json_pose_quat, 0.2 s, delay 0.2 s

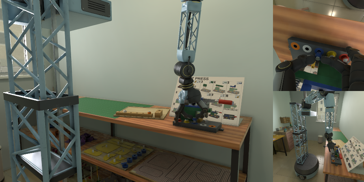R 574 -317 56, 31 -8 -95, -18 97 -14, 14, tips 0 -21 159, 30 94 176, 0 16 160, -30 95 177. Base. Camera -396 -732 332, 76 64 -12, 65 -76 -1
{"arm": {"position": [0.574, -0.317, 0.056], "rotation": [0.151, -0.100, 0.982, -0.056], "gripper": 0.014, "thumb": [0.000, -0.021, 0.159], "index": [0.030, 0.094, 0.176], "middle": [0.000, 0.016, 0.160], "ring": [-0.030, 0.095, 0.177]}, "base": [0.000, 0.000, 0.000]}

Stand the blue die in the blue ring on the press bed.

{"arm": {"position": [0.573, -0.318, 0.051], "rotation": [0.151, -0.100, 0.982, -0.057], "gripper": 0.000, "thumb": [0.000, -0.014, 0.155], "index": [0.030, 0.095, 0.176], "middle": [0.000, 0.006, 0.155]}}
